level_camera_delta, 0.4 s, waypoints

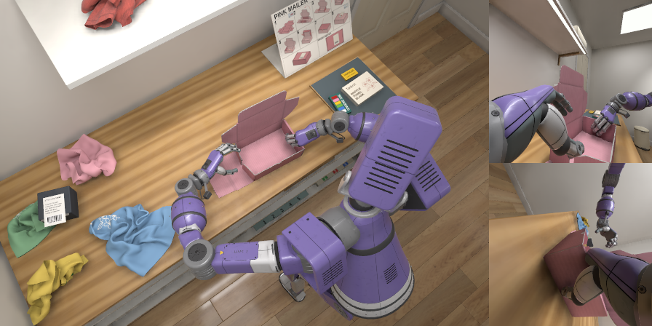R 225 1363 704, -47 79 39, -76 -15 -64, 3, tips 19 38 123, 23 57 124, 4 57 124, -13 57 121. L -12 1248 553, 79 53 29, -8 57 -82, 61, tips 15 -9 124, 21 -85 125, 4 -85 125, -13 -86 121. Base. Camera 2212, 2 92 40, 100 -2 0

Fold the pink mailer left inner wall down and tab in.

R502500501494500510497t501531484i497483492m501491495r500497499 L467500484508530550505t500503500i500498500m500498500r500498500 B499500500
